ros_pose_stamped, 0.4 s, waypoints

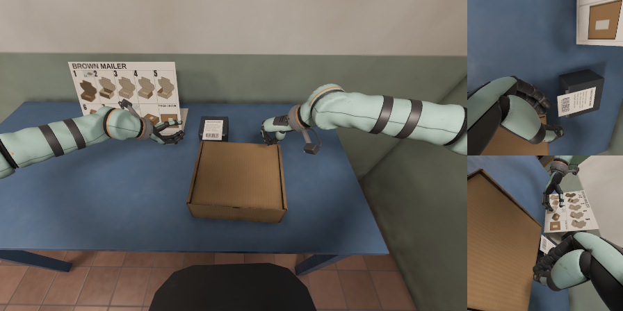R 476 -120 217, 17 -2 -99, 44 90 5, 0, tips 12 34 103, 18 42 105, 3 41 105. L 578 165 181, 59 -79 -15, 10 -11 99, 29, tips 13 -18 105, 17 -60 105, 3 -60 105. Base. Head -2 49. Camera 100 -2 639, 61 -2 -79, -3 -100 0
right_pose: {position: {x: 0.4758, y: -0.1199, z: 0.2174}, orientation: {x: 0.226, y: 0.971, z: 0.007, w: 0.083}}
right_gripper: {position: 0.0000}
right_thumb: {thumb_x: 0.0117, thumb_y: 0.0345, thumb_z: 0.1035}
right_index: {index_x: 0.0178, index_y: 0.0416, index_z: 0.1051}
right_middle: {middle_x: 0.0033, middle_y: 0.0408, middle_z: 0.1049}
left_pose: {position: {x: 0.5775, y: 0.1654, z: 0.1811}, orientation: {x: 0.718, y: 0.243, z: 0.204, w: 0.620}}
left_gripper: {position: 0.0295}
left_thumb: {thumb_x: 0.0126, thumb_y: -0.0182, thumb_z: 0.1048}
left_index: {index_x: 0.0175, index_y: -0.0601, index_z: 0.1053}
left_middle: {middle_x: 0.0030, middle_y: -0.0603, middle_z: 0.1054}
base: {forward: 0.0000, left: 0.0000, turn_left: 0.000}
head: {pan: -0.029, tilt: 0.851}

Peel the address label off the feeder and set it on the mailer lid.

right_pose: {position: {x: 0.4758, y: -0.1199, z: 0.1874}, orientation: {x: 0.226, y: 0.970, z: 0.008, w: 0.086}}
right_gripper: {position: 0.0003}
right_thumb: {thumb_x: 0.0118, thumb_y: 0.0364, thumb_z: 0.1028}
right_index: {index_x: 0.0177, index_y: 0.0392, index_z: 0.1045}
right_middle: {middle_x: 0.0034, middle_y: 0.0388, middle_z: 0.1038}
left_pose: {position: {x: 0.5775, y: 0.1654, z: 0.1491}, orientation: {x: 0.720, y: 0.244, z: 0.204, w: 0.616}}
left_gripper: {position: 0.0301}
left_thumb: {thumb_x: 0.0128, thumb_y: -0.0182, thumb_z: 0.1049}
left_middle: {middle_x: 0.0031, middle_y: -0.0604, middle_z: 0.1054}
base: {forward: 0.0004, left: 0.0000, turn_left: 0.000}
head: {pan: -0.028, tilt: 0.849}
